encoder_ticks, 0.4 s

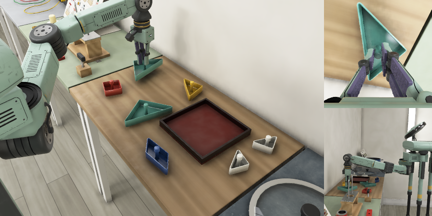R joints -52 101 83 71 82 100 160, 813 170 75, 0 0 -100, -1 100 0, 14. Torso joints 561. Base. Camera 79 -567 635, 59 52 -62, 65 -76 -1
1452,3198,2991,2853,2976,3188,3864,14,561,0,0,2048

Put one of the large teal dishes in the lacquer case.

1465,3253,2968,2872,2928,3220,3591,0,561,0,0,2048
